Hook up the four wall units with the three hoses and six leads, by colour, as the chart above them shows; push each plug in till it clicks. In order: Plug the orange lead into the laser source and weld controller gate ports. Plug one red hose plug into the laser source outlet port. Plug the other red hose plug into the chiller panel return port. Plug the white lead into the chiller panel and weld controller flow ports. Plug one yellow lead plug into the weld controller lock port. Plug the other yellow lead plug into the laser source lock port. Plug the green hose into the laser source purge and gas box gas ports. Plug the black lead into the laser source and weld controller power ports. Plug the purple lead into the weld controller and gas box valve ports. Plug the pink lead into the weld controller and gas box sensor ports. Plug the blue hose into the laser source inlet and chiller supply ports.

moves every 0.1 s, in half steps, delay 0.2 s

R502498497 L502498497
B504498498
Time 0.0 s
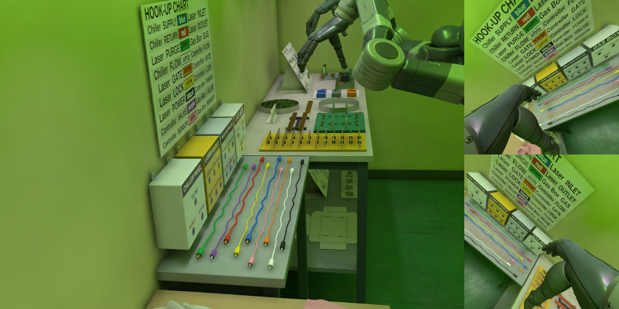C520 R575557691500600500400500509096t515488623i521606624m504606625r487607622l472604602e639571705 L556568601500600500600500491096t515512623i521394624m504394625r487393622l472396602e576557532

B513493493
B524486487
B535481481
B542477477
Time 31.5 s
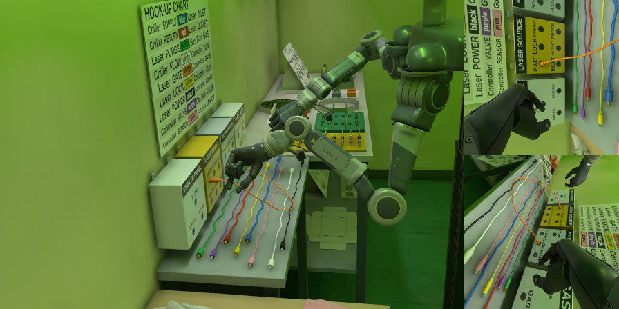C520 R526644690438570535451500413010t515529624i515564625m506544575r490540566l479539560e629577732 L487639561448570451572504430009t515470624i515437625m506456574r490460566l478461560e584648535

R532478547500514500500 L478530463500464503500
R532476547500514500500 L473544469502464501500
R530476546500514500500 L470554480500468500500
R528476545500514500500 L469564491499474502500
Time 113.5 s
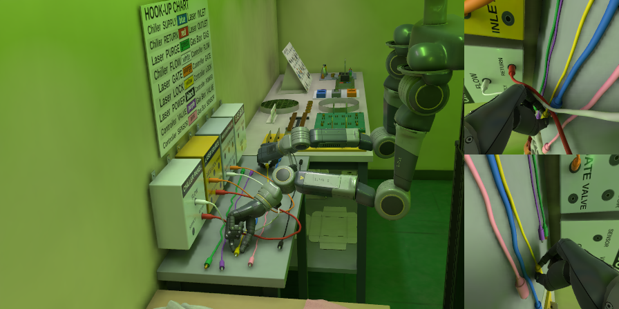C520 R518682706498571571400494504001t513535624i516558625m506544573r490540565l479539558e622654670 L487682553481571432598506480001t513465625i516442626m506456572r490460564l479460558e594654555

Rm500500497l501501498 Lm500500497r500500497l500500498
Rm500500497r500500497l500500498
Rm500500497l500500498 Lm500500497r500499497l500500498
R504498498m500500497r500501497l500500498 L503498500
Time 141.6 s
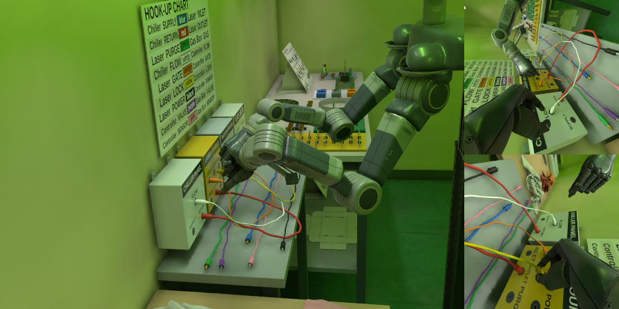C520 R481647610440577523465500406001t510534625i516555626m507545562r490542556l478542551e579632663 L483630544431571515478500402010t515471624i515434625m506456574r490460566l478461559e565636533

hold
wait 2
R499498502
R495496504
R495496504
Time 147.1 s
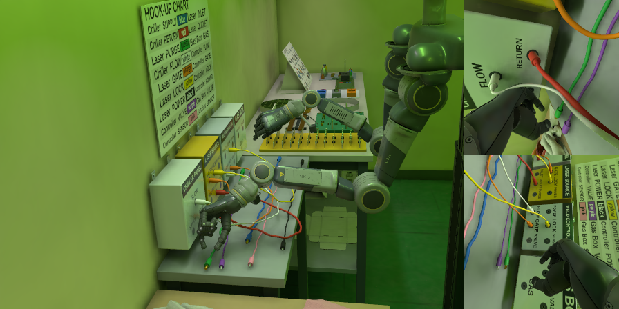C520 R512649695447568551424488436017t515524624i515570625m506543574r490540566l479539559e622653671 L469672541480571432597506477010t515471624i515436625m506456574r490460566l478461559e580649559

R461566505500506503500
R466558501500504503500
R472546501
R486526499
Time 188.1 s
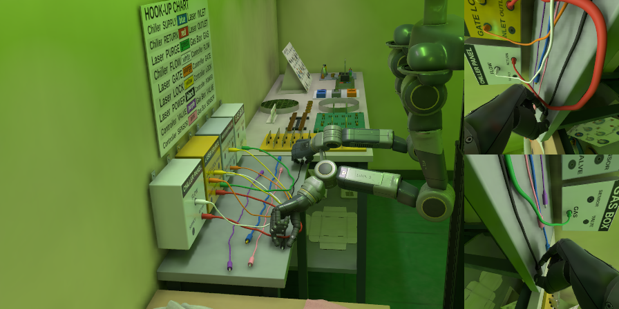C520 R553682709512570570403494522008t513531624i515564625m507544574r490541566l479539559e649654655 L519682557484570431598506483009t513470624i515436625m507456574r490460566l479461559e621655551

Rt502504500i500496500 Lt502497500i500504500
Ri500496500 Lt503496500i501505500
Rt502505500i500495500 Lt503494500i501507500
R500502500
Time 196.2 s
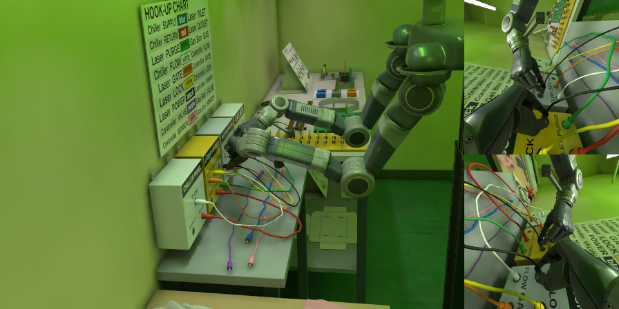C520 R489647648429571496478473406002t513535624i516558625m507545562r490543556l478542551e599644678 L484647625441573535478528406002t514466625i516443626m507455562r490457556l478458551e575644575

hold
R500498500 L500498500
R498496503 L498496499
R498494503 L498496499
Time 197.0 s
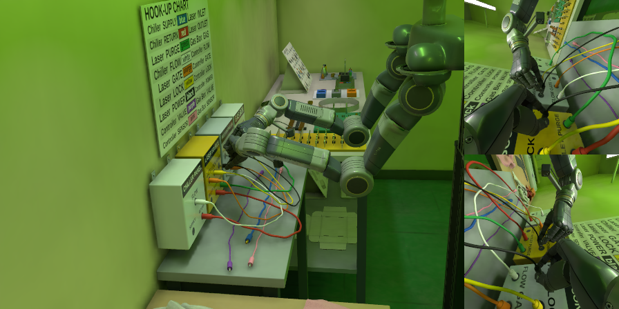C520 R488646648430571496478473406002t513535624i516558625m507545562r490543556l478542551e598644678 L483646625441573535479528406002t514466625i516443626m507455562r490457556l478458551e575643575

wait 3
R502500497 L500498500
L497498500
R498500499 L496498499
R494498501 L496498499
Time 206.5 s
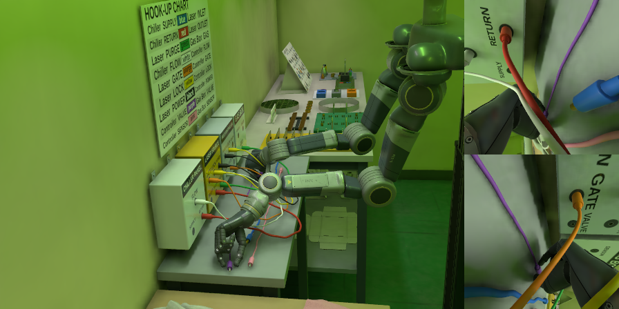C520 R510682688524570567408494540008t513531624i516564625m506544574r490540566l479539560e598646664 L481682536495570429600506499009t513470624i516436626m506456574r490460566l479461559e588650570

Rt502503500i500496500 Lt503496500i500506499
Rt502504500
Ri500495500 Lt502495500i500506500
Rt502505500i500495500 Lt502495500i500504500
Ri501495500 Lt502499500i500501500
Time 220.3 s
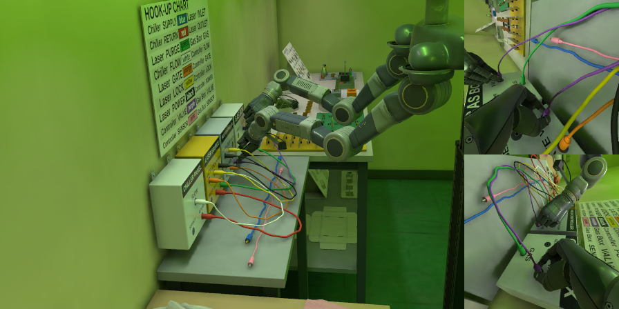C520 R501646725433572518474500403001t516535624i517558626m507545563r490543556l478542551e595630699 L491663678428570503472476407000t519464623i516442625m506455563r490457556l478458551e569627597

R511490493t500498499i500504500 L518488493t500503500i499497500
R527476488t499497499i499503500m500500502r500499502l500499501 L537464491502498501500t499503500m500500502r500501502l500501501
R543468480500506503500m500499503 L549446472503488502500m500501503r500502502l500501502
R551468476500514503500m500499505l500499501 L550436452505478504500t498501501m500500504r500501504l500501503
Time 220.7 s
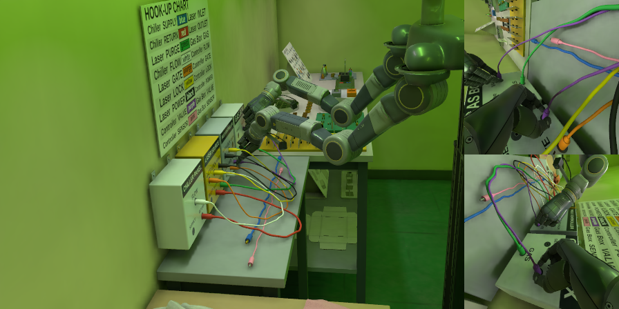C520 R501645725434573518474500404007t516532624i517563626m507545563r490543556l478542551e595631698 L492662678428570503473476407006t519467623i515438626m506455563r490457556l478458551e570628597

R552478472500522500500t500500501i499500500m500500504r500500502l501499505 L545436436505472504500t497501501m500500503r500503504l501501506
R547490468500526500500t500500501m500499506r500497504l501499504 L538442425505468504500m500500507r500501506e536532483
R539496467499528502500m500499505r500497504 L525454413505466504500t498501500
R534496466499528502500r500498504l500500502 L513468401505466504500m500500505r500499503l500500502
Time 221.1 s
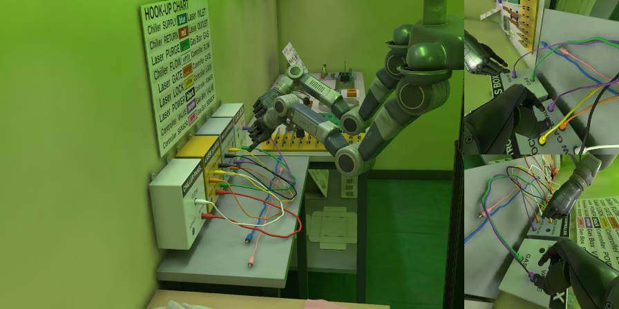C520 R513640720436572527461500408009t515530624i516564626m507544568r490542559l478540554e602639694 L503648666427568493489479403008t517469624i515437626m506456567r490460561l478460556e578637592

R528494464500528500500m500500502r500500502 L506478398503466502500r500500502
R522496462500528500500m499500502r500500502l500500502 L502482396503468502500m500500502r500500502l500500501
R518498461502528501500r500500502 L499488393505468504500
R517498462500528503500l500500502 L496492394505470504500l500501501
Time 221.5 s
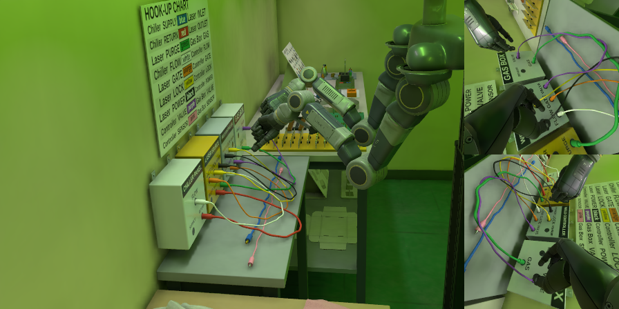C520 R520639713442571540442499418008t515530624i515564626m507543573r490539564l478540557e610647684 L506641645429566478514483402009t515470624i515437626m506456573r490460565l478460558e585644585

R514496463499528502500r500501501 L494492394503470502500
R512498461500528500500r500501501 L492494393503470502500
R512498461500528500500l501499501 L492496393505472504500l501500500
R511498460500528503500 L492498393503472502500
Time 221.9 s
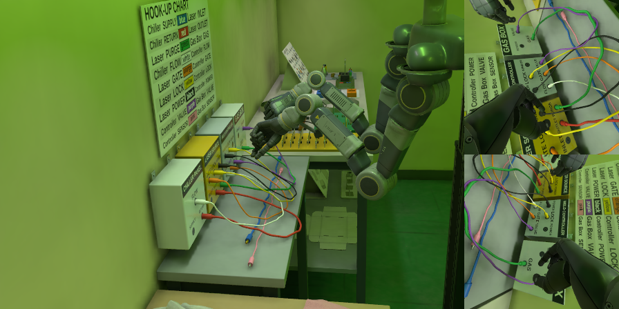C520 R523639706451571551426498433008t515530624i515564626m506543574r490540565l478540559e615651675 L505639621433566465536487408009t515470624i515437626m506456574r490460566l478461559e589649577

R509498459500528503500 L491498394504472501500
R509500462500528500500 L491500397505474504500
R508500463500528500500 L491502397505474504500
R507500462500528503500 L490502399503472502500
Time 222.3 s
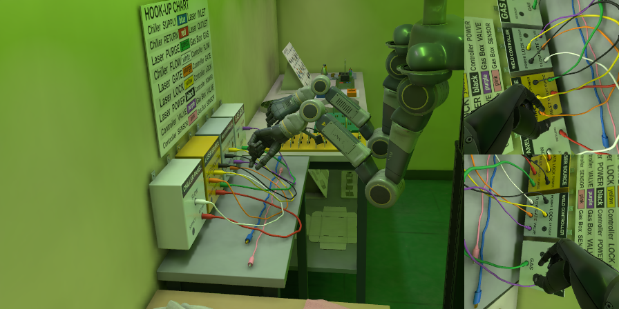C520 R526639698463570561413497450008t515530624i515564626m506543574r490540566l479539560e619653669 L503639597441566455555492417009t515470624i515437626m506456574r490460566l479461559e594652570

R507504465500528503500 L490502401503472502500
R507508465500528500500 L490506401505474504500
R506510466500528500500 L491508404505474504500
R505512468499528502500 L491512404503472502500
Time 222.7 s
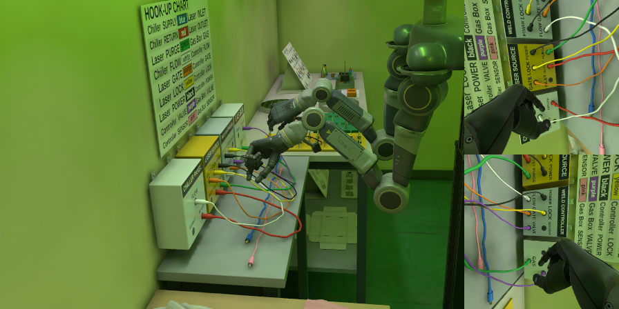C520 R528640690476570567405496470008t515530624i515564626m506543574r490540566l479539560e621654665 L501640575449567445571496429009t515470624i515437626m506456574r490460566l479461559e597654565

R505516468499528502500 L491516407505472504500
R503522470502528501500 L490520411505472504500
R502532474502528501500 L490528419505472504500
R499542479499528502500 L489538426505472504500
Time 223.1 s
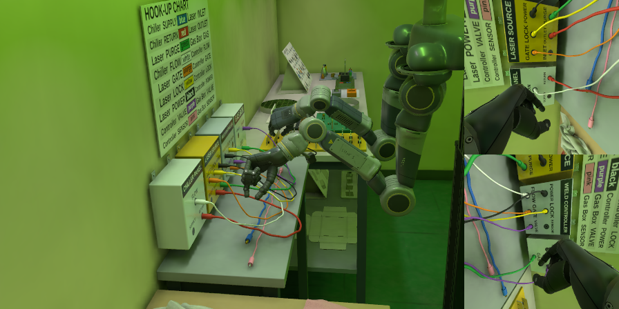C520 R529643683490570570401495491008t515530624i515564626m506543574r490540566l479539560e619654664 L499643553460568439584500446009t515470624i515437626m506456574r490460566l479461559e599654562

R498552486499524502500 L492554445503474502500
R495558494500518500500 L492566468502478504500
R494560498500514500500 L493574489502480504500
R496558499499514502500 L496576502503482502500
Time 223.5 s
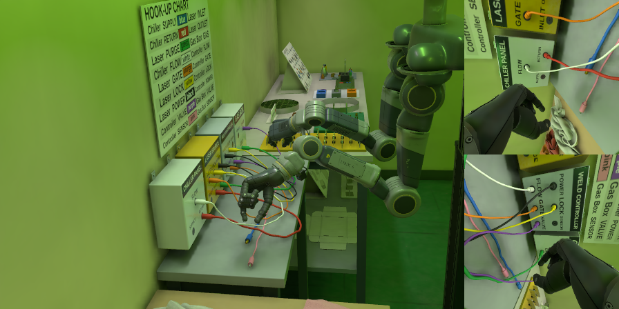C520 R529653679504570571401494511008t515530624i515564626m506543574r490540566l479539560e617654663 L497654539472570434593503464009t515470624i515437626m506456574r490460566l479461559e601655561

R497550498499512502500 L498566506503486502500
R497538500500508500500 L498552506502490501500
R500520500500504500500 L499530504500494500500
hold
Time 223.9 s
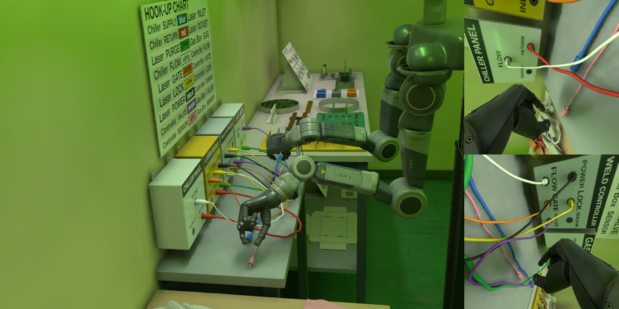C520 R527665679510570570402494521008t515530624i515564626m506543574r490540566l479539560e618654662 L496669538480571432597506477009t515470624i515437626m506456574r490460566l479461559e605655559

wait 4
R502500501
R500500503
hold
hold
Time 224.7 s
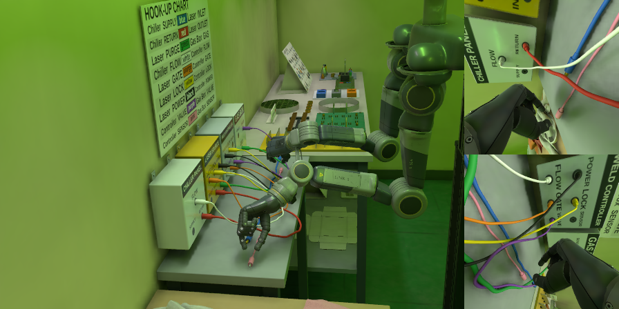C520 R527667679511571570403494522008t515530624i515564626m506543574r490540566l479539560e618654662 L496672539481571432597505478009t515470624i515437626m506456574r490460566l479461559e605655559

L502500501
hold
L502508501
L503526500
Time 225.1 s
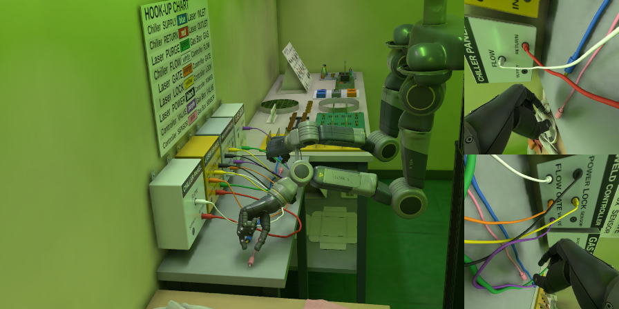C520 R527667679511571570403494522008t515530624i515564626m506543574r490540566l479539560e618654662 L496672539481571432597505478009t515470624i515437626m506456574r490460566l479461559e605655559

L503536500
L503534500
L503528500
L503524500
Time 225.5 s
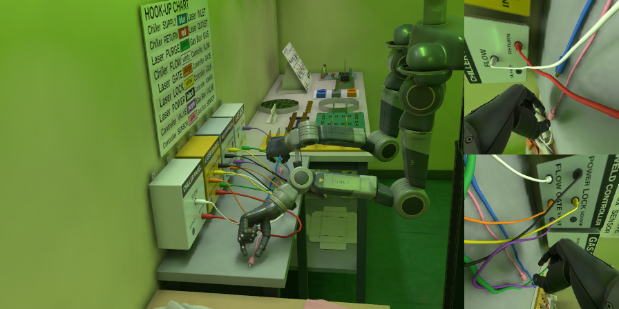C520 R527667679511571570403494522008t515530624i515564626m506543574r490540566l479539560e618654662 L496678539481571432597505478009t515470624i515437626m506456574r490460566l479461559e607655559

L502516501
hold
hold
Lt503497501i501505500
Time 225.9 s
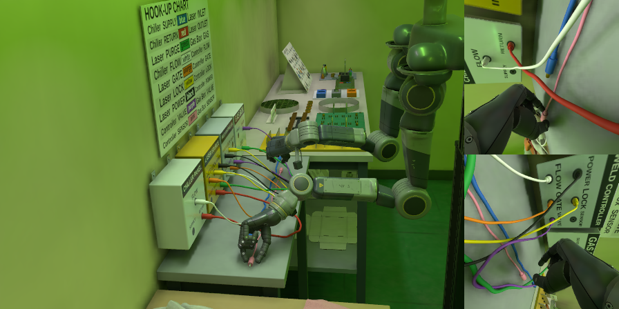C520 R527667679511571570403494522008t515530624i515564626m506543574r490540566l479539560e618654662 L496682539481570432597506478008t513470624i515437626m506456574r490460566l479461559e608655558

Lt503496500
Lt503495500i501506500
Lt503494500i501507500
Lt502495500i501508499
Lt502496499i501507498
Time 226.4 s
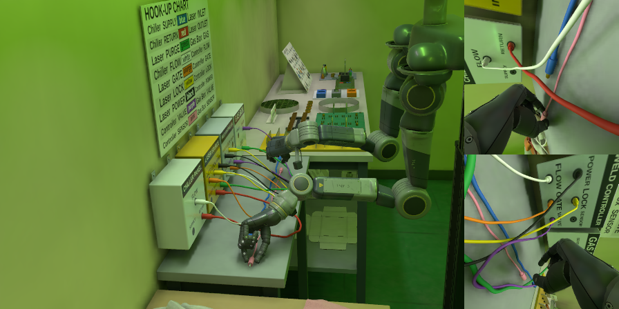C520 R527667679511571570403494522008t515530624i515564626m506543574r490540566l479539560e618654662 L496682539480570432597506478005t513468624i516439626m506456574r490460566l479461559e607655558

L504504495500500500500t503486495i503516494m500500498r500500498l500500498
Lt504477491i504524489m500500497r500500497
Lt505474489i505526487m500500497l501500497
Lt504474490i504528487m500500497r500500497
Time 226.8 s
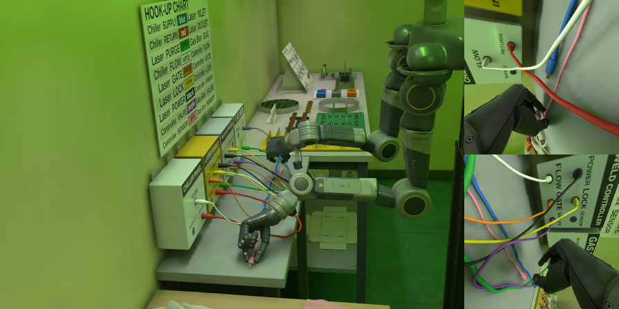C520 R527667679511571570403494522008t515530624i515564626m506543574r490540566l479539560e618654662 L496682539480570432597506478002t513466625i516442626m506456574r490460565l479461559e608655558

Lt504475490m500500497r500500497l501499498
Lm500500497l500500498
Lm500500497r500500497l500500498
L504504495
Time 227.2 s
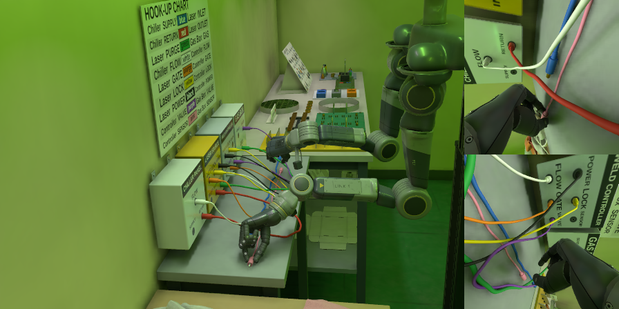C520 R527667679511571570403494522008t515530624i515564626m506543574r490540566l479539560e618654662 L496682539480570432597507478000t513465624i516443626m506456569r490460562l479461556e608656558

L501496486i505527487m500500497r500499497l500499498
L496490472
L492488461t505477491i504524489m500500497l500499498
L493492454t505485495i503516494r499499498
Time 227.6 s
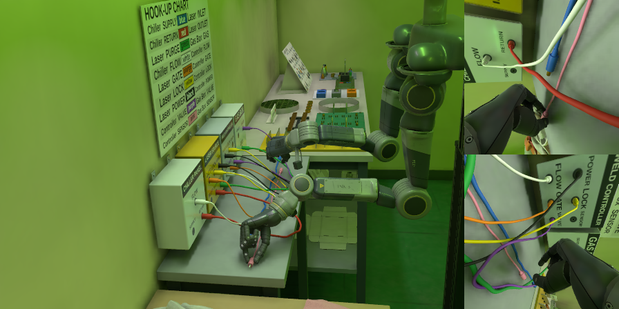C520 R527667679511571570403494522008t515530624i515564626m506543574r490540566l479539560e618654662 L496681537480570432597506478000t513465624i516443626m506456566r490459558l479460553e608656558

L493496457t504488496i502513495m500499498l500499499
L493498464r500499499l500499499
L496498479t502487496r500498499
Li502513496
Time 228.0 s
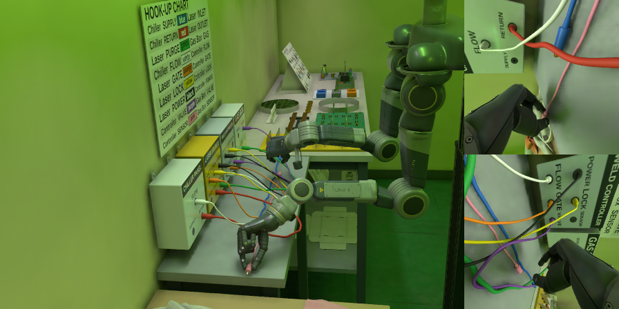C520 R527667679511571570403494522008t515530624i515564626m506543574r490540566l479539560e618654662 L494680528480571432597506478002t515466624i516443626m506455563r490458556l478459551e606655559

hold
hold
hold
hold
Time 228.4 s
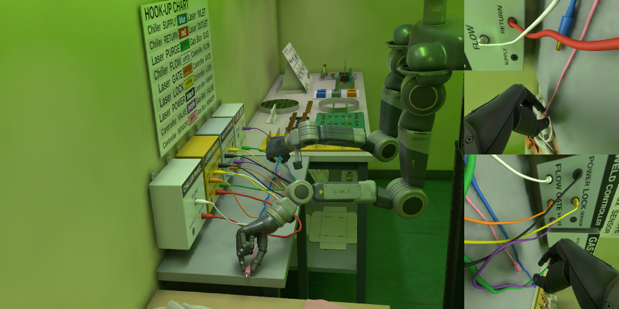C520 R527667679511571570403494522008t515530624i515564626m506543574r490540566l479539560e618654662 L493680526480570432597506478002t515466624i516443626m507455563r490457556l478458551e605655559

hold
hold
hold
hold
Lt500486496
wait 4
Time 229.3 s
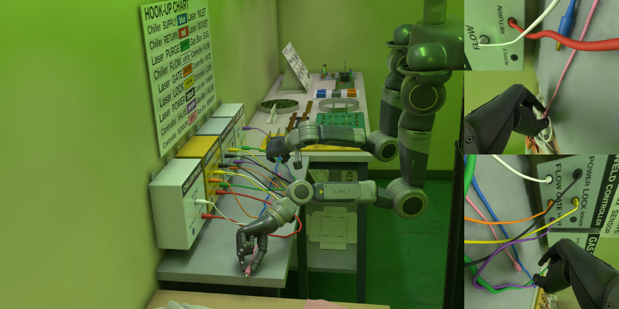C520 R527667679511571570403494522008t515530624i515564626m506543574r490540566l479539560e618654662 L493680526480570432597506478002t514466625i516443626m507455563r490457556l478458551e605655559

R503516490
R502534478
R501544473
R502544471500498500500
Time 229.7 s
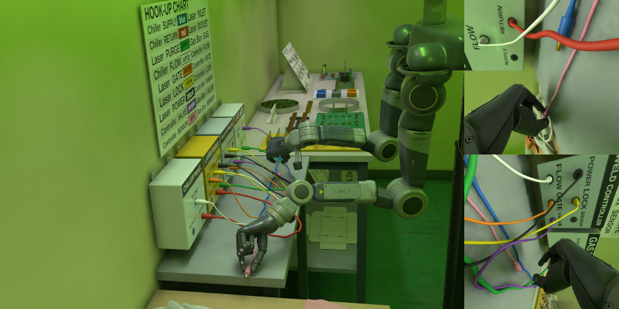C520 R527669678511571570403494522008t515530624i515564626m506543574r490540566l479539560e618654662 L493680526480570432597506478002t514466625i516443626m507455563r490457556l478458551e605655559

R502538478
R501530488 L503498502
R501522498
R501514506
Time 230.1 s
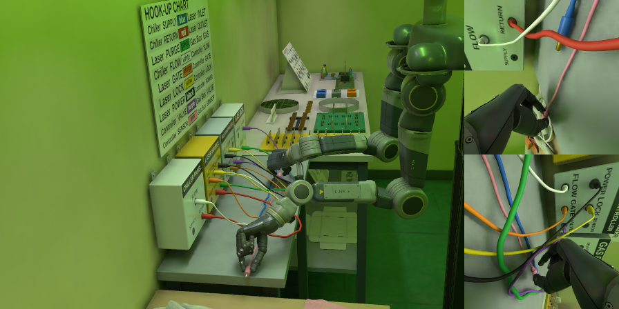C520 R527678672511570570402494521008t515530624i515564626m506543574r490540566l479539560e619654661 L493680526480570432597506478002t514466625i516443626m507455563r490457556l478458551e605655559

R500506513
R502502517
R504500521
R504500524
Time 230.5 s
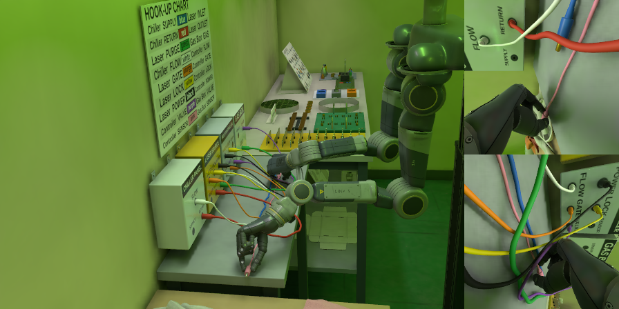C520 R527681673511570570402494521008t515530624i515564626m506543574r490540566l479539560e619654661 L493680526480570432597506478002t514466625i516443626m507455563r490457556l478458551e605655559

R504504521
R505506516
R505506509
hold
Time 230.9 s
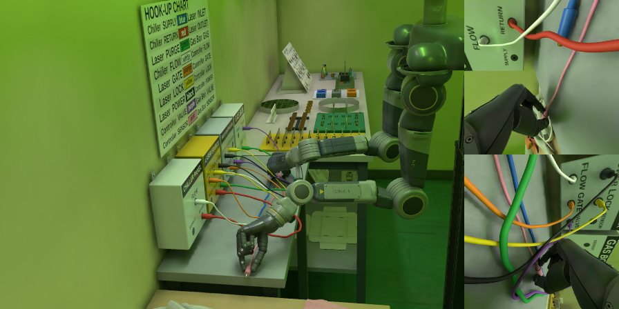C520 R527682677511571570402494521008t514530624i515563626m506543574r490540566l479539560e621654661 L493680526480570432597506478002t514466625i516443626m507455563r490457556l478458551e605655559

R503506502500500500500
Rt501504500i500495500
hold
Rt502505500i501494500
Rt503504500i501494500
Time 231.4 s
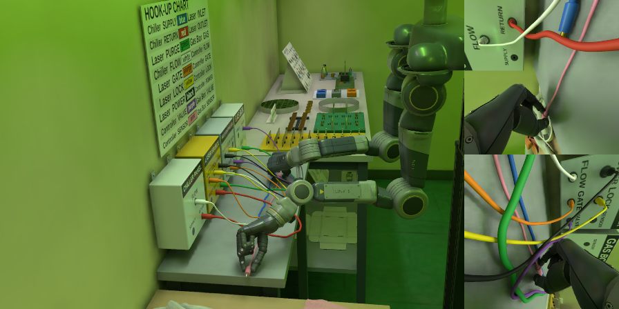C520 R527682678510570570402493521007t513531624i515563626m506543574r490540566l479539560e622655661 L493680526480570432597506478002t514466625i516443626m507455563r490457556l478458551e605655559

Rt502500500i500496499
Rt503511497i502487496m500500499r500500499l500500499
Rt504521493i504478491m501500497r500500497l500500497
Rt505528489i505472487l501500497
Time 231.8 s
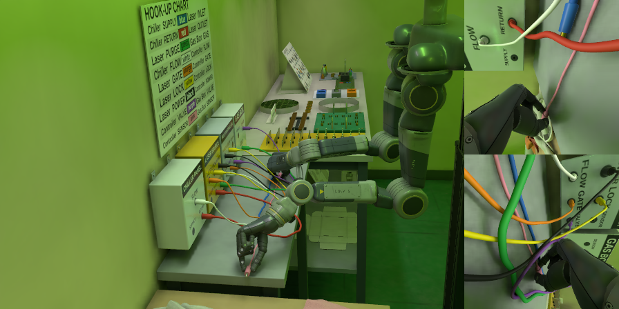C520 R527682678510570570402493521003t513533624i516559627m506543574r490540566l479539560e622655661 L493680526480570432597506478002t514466625i516443626m507455563r490457556l478458551e605655559

Rm500500497r500500497
Rm500500497r500500497l501501497
Rm500500497
Rm500500497r500500497l500500498
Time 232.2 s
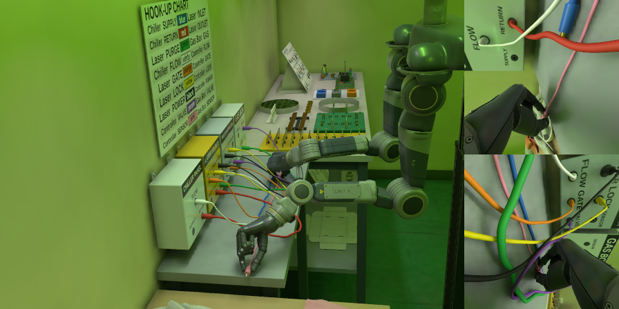C520 R527682679510570570402493521000t513535624i516557626m507543571r490540563l479539557e622655661 L493680526480570432597506478002t514466625i516443626m507455563r490457556l478458551e605655559

Rm500500497r500500497l500500498
R504496501 L503490502
R506476499498498499500m500500497r500501498l500501498 L506472505501502498500
R506454499498496499500t504522491i503476489m500500497 L513456510503506500500
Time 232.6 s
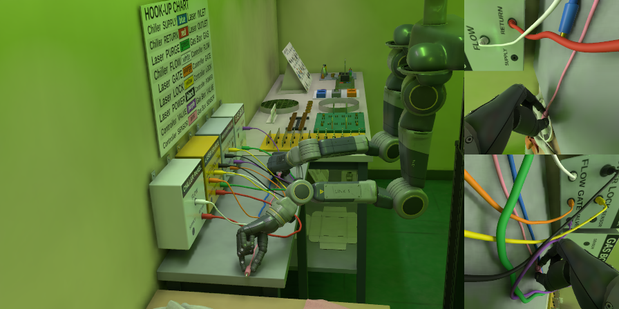C520 R527682679510570570402493521000t513535624i517557626m506543567r491540559l479540553e622655661 L493680526480570432597506478002t514466625i516443626m507455563r490457556l478458551e605655559

R508442499496494499500t504515495i502483493r499501498 L516446512504506498500
R512440497494488498500t504512496i501486495m500501498l500501499 L530446510506512495500
R519446495491478495500t503512497r499501499 L548448510509522492500t501485495i503515494
R524452496488472496500m500501499l500501499 L562454508510528490500
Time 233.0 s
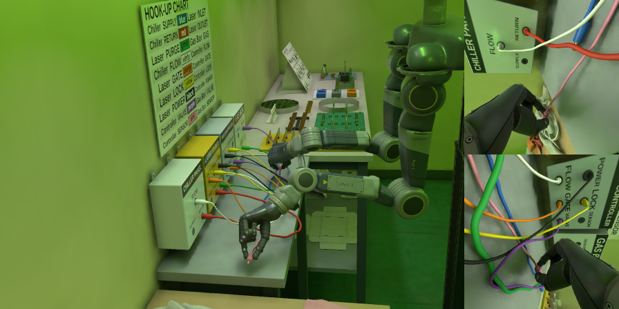C520 R528672678508572569402494517000t513535624i518557626m506544564r490541557l479540552e622655661 L496670529478572435596505474002t514466625i516443626m507455563r490457556l478458551e605655559

R525456497488470496500t503515496i502485495r500502499 L566458506511530489500t501483494i503517493
R525464497488470496500t503518494i502483493 L568464504511532489500t502480493i503519492
R524470498490470497500t502513496i501486495 L569470505511534489500t503478492i503522491
R523474500491470495500 L569474505510534490500t504476490i503524489
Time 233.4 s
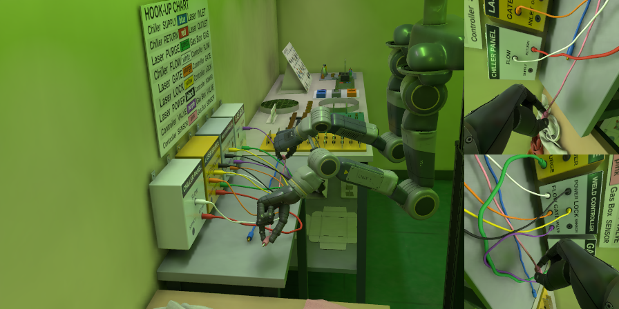C520 R533662677496578563400499496002t513534625i517557626m506545563r490542556l478542551e627655661 L509661531471579446589501454002t513466624i517443626m507455563r490457556l478458551e611656557

R522480502491470495500 L570478504509532489500t505474489i502526488
R522484502492470497500 L572482505507532491500
R523486503494470498500 L575486505507534491500
R524488506494470498500 L574488506507534491500i505527487
